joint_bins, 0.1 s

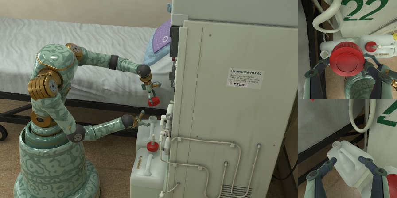R joints 35 -4 -34 78 44 -45 60, 481 137 382, 40 78 -49, 82 -54 -19, 38, tips 0 -24 97, 0 24 97. L joints 70 46 -53 101 56 -89 128, 513 190 487, 31 -3 -95, -9 -100 0, 50, tips 0 30 96, 0 -31 97. Torso joints 103. Camera 701 -1324 1441, -12 84 -53, 99 15 3

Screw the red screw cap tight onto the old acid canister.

135 128 119 123 121 128 116 116 128 128 128 128 128 128 128 128 128 128 128 128 128 107 128 128 128 128 128 128 128
